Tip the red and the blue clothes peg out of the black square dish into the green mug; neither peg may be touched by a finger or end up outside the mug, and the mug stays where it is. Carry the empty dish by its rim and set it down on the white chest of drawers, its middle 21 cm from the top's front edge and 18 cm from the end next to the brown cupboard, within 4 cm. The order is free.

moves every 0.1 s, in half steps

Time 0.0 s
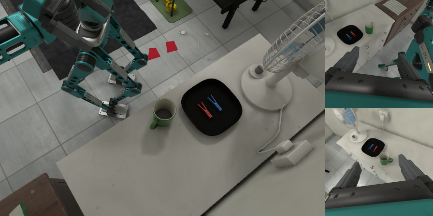C569 R469595333578558476475494403094e381610312 L520590421475560424405498530094e520613510

R500500500500500500460
R507500499499498502460
R519502498498496504460
R538504494494492508460
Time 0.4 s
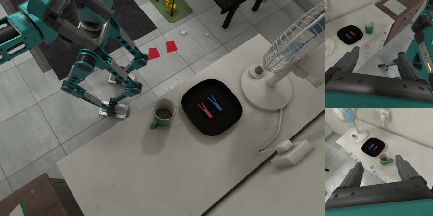C569 R472595333577560477477492403076e382608312 L520590421475560424405498530094e520613510

R557506493490488511460
R573514492488484514460
R587520491488480516460
R593528492487478518461
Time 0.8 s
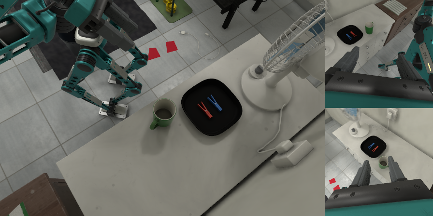C569 R489599331572567481492481402040e393597306 L520590421475560424405499530094e520613510

R589538495487480518500
R585548499488482516500
R581554502488480516500
R578562505488480516500
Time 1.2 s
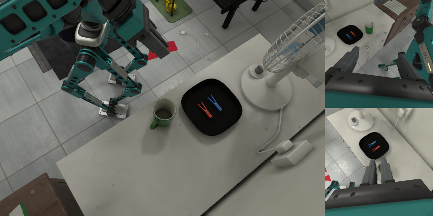C569 R508610331564575485509472404015e408585303 L520590421475560424405499530094e520613510

R572568509488482514500
R563574513488482514500
R557578515488482514500
R550582516488482514500
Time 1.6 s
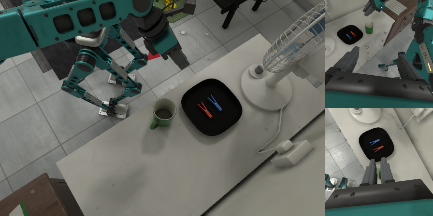C569 R522627334557581485525466409015e424574305 L520590421475560424405499530094e520613510

R545588518489482513500
R537590520489484513500
R531592524489484513500
R523594525491484513500e589510508
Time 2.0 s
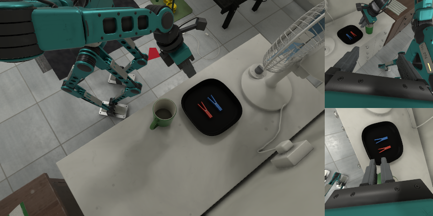C569 R529647339550585485540462417015e444569310 L520590421475560424405499530094e520612510

R516596526491484513500e588536494
R511590523489486513500e579540494
R505576522490486511500e566542497
R502558519494490508500e547534499
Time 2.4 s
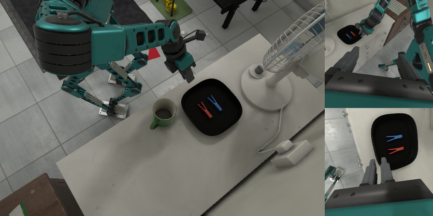C569 R531666344543589484552461424015e461577309 L520590421475560424405498530094e520612510

R501540512497494505500e532520502
R502522505499496502500
R501508503
hold
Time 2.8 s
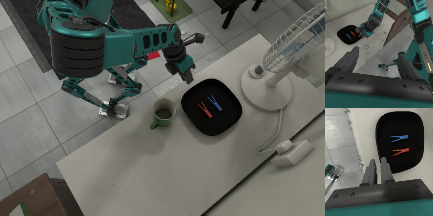C569 R531670345542589484554461426015e466580310 L520590421475560424405498530094e520612510

hold
R503506499
R508514497
R513524495
R517532493
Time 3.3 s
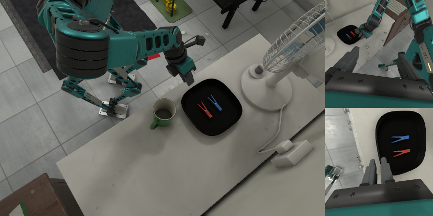C569 R533673344542589484554461426015e468581310 L520590421475560424405498530094e520613510

R519538494
R520540492
R517536493
R514530494
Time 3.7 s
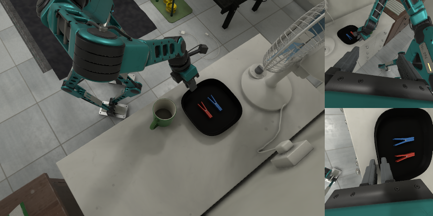C569 R537682342542589484554461426015e474586311 L520590421475560424405498530094e520613510

R511522496
R508516497
R505510498
R503508499
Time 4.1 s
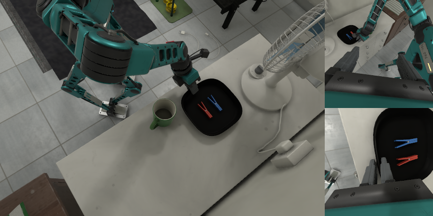C569 R539685342542589484554461426015e476588312 L520590421475560424405498530094e520612510

hold
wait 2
R500500500500500500485
hold
hold
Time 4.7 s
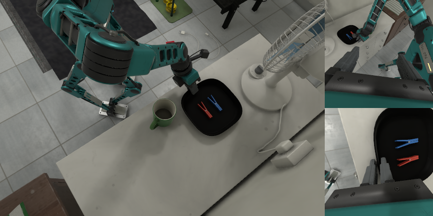C569 R539686342542589484554461426009e477588312 L520590421475560424405498530094e520613510

hold
hold
hold
R500496500
R500490500
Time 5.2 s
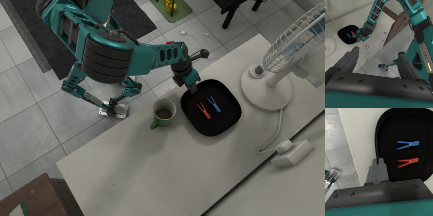C569 R539686342542590484555461426002e477588312 L520590421475560424405498530094e520613510

R501476498
R500462500498500499500
R497446501498498499500
R496434500498494499500
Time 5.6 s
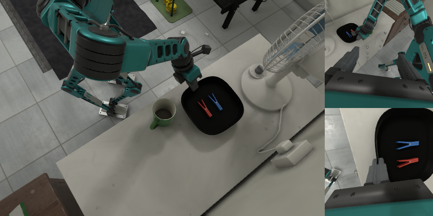C569 R539678342542590484555462426002e473584311 L520590421475560424405498530094e520613510

R488430501498490499500
R477436502498484499500
R468444502502478496500
R458454504504474496500
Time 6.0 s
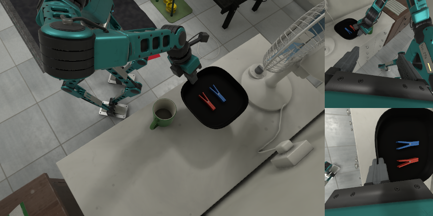C569 R534664342544589490563461433002e460579307 L520590421475560424405498530094e520613510

R451460505508474493500
R451464505512474488500
R451470505513476487500
R456476503515480487500
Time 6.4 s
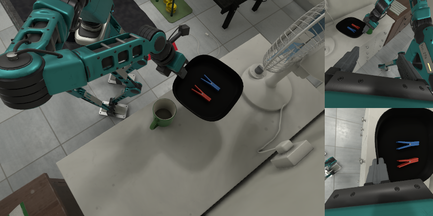C569 R523656343551586507573462443002e439589296 L520590421475560424405498530094e520613510

R462480501516484490500e418646462
R469486500513486491500
R472492502511486492500
R476492504510488494500
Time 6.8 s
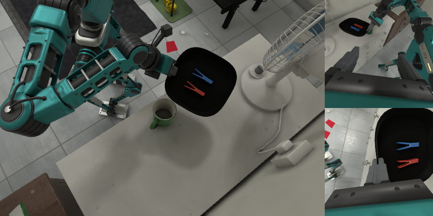C569 R516653344555580523577463448002e426625292 L520590421475560424405498530094e520613510

R471492499512488495500
R462490495517484493500
R453488490521480490500
R450488489522480491500
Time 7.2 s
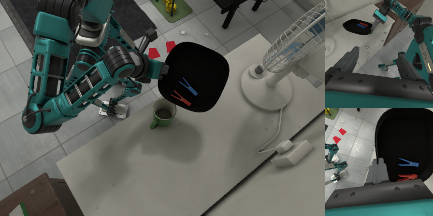C569 R508650343555573540581464454002e420651300 L520590421475560424405498530094e520613510

R450488489523478494500
R453488488523478494500
R454488484525478494500
R453490481524478496500
